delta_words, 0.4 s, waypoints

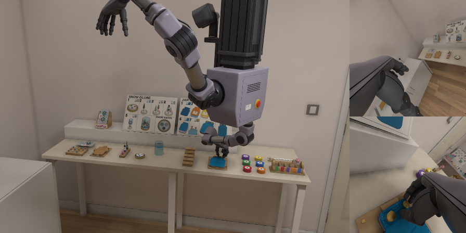R 358 891 1968, 0 100 1, 95 -1 32, 23, tips 14 28 124, 22 68 125, 5 66 125, -12 43 58, -27 39 53. L -234 30 1245, 0 100 0, 74 0 -68, 96, tips 15 12 123, 26 -105 124, 5 -106 125, -16 -106 122, -40 -102 103. Base. Camera 1783, 1 29 96, 100 -2 0

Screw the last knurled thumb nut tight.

R up 5 open 3t501498500i500499500m500501500r500497507l500499506 L right 0 B500500500
